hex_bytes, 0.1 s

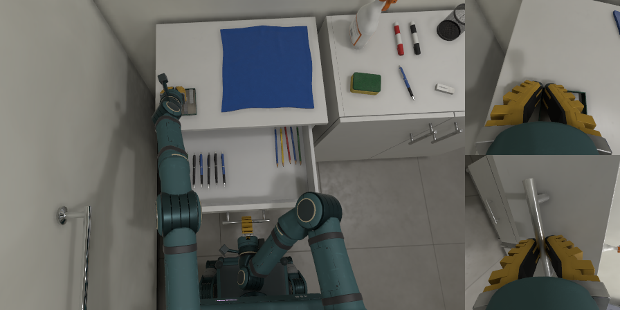R 42 1122 9, -4 42 91, -2 -91 42, 9. L -206 1000 450, -4 70 71, 100 0 5, 2. Camera 1167, -1 98 22, 100 1 0

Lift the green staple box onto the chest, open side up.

8008008008118018018E2800800800800800800D3F
